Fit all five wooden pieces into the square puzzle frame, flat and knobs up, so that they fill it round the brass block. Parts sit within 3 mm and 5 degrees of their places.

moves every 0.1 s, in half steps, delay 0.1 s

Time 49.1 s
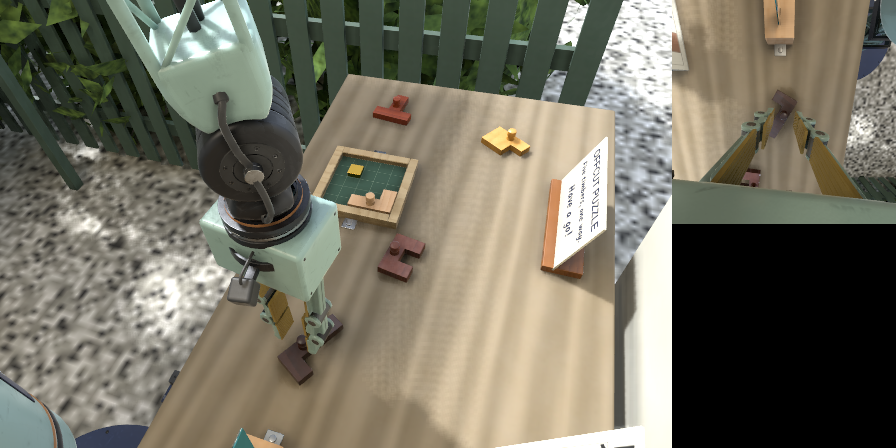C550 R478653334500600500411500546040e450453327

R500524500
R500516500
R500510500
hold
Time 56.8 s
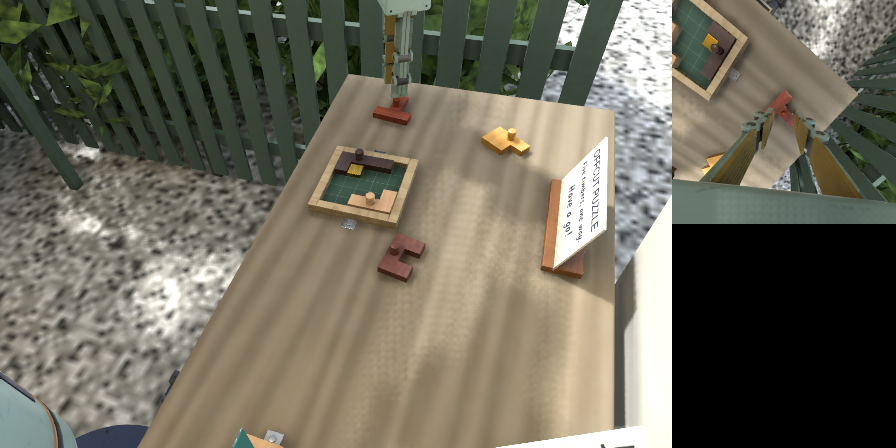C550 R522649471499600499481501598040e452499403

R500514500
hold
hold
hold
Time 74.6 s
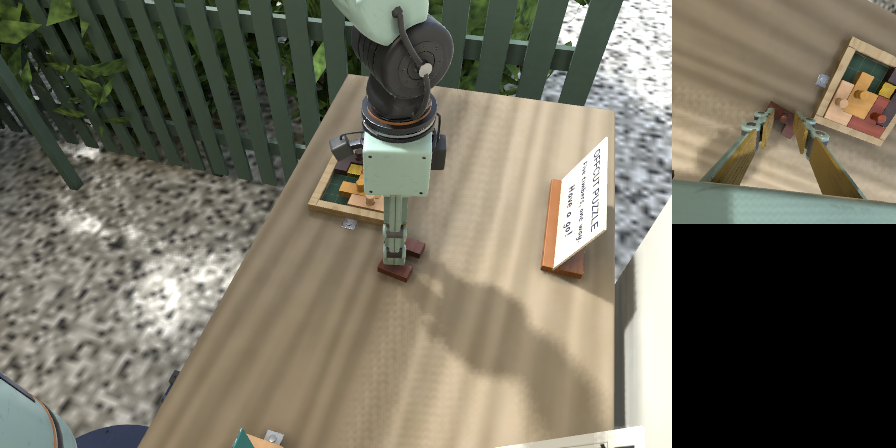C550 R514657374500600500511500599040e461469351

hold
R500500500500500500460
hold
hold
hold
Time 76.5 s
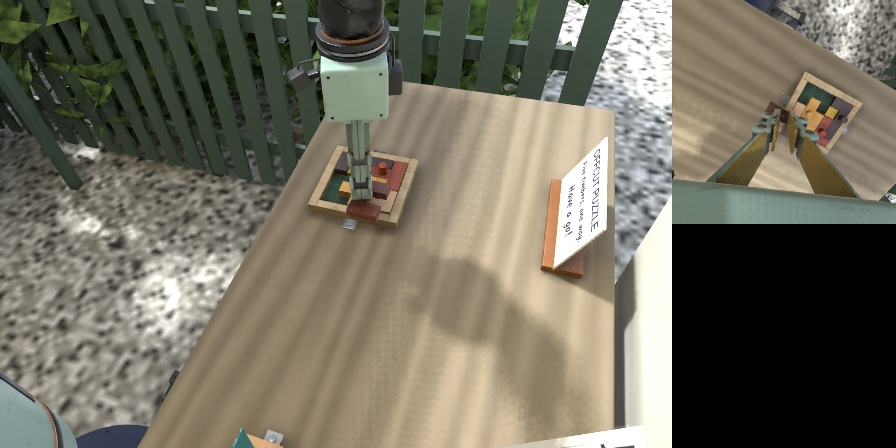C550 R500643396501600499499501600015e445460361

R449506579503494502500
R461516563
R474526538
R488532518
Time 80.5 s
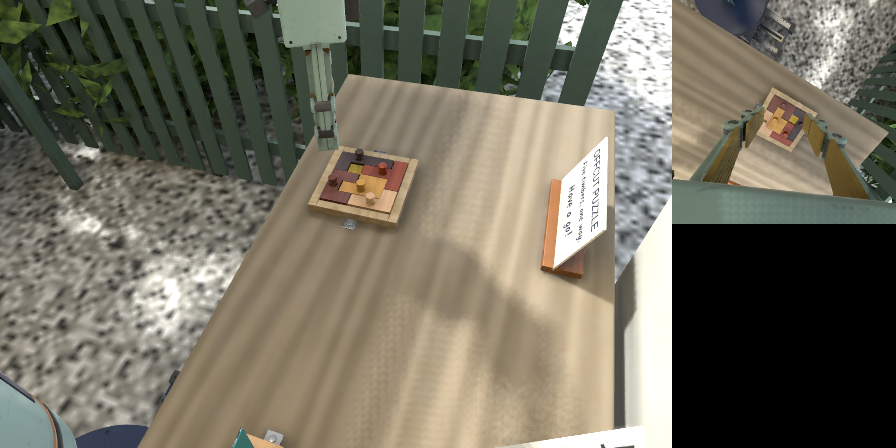C550 R489625413500600501495499600086e429451365

R500498500
hold
hold
hold
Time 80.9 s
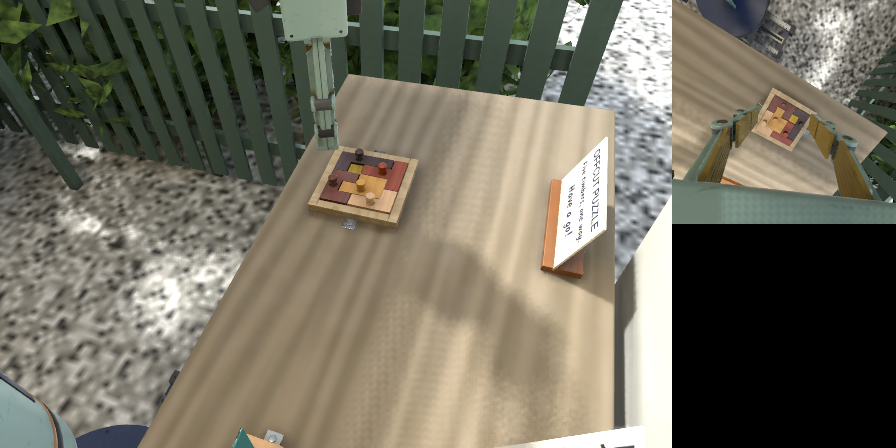C550 R489624413500600500495500600100e428450365

hold
hold
hold
hold
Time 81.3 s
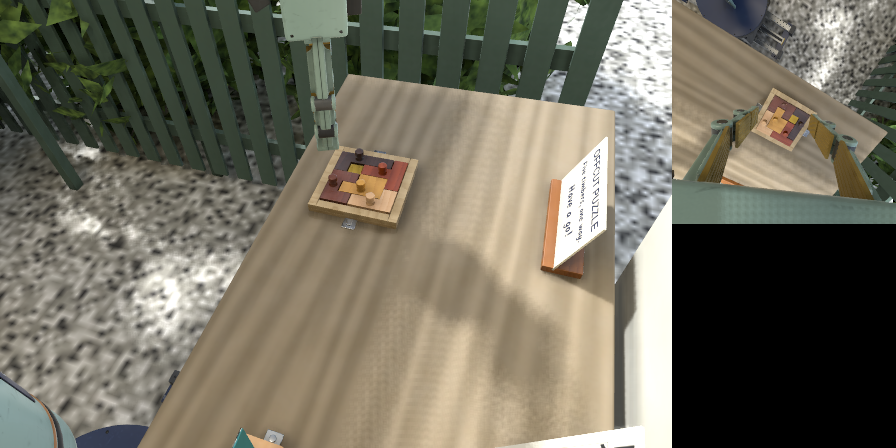C550 R489624413500600500495500600100e429450365

hold
hold
hold
hold
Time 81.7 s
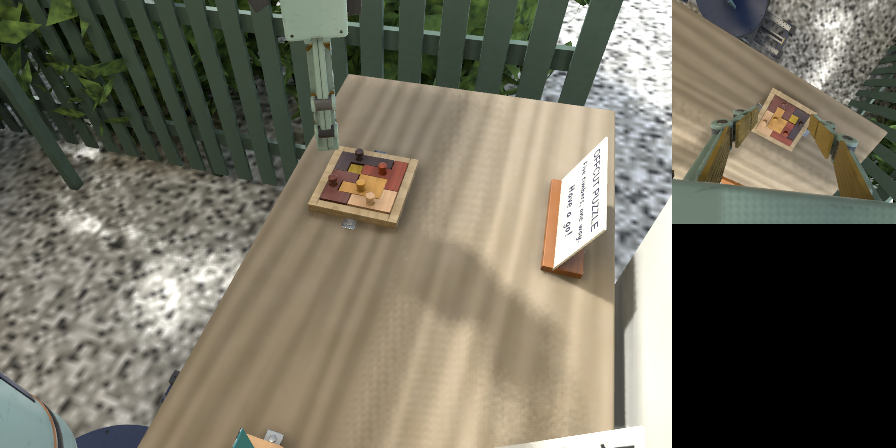C550 R489624413500600500495500600100e429450365

done
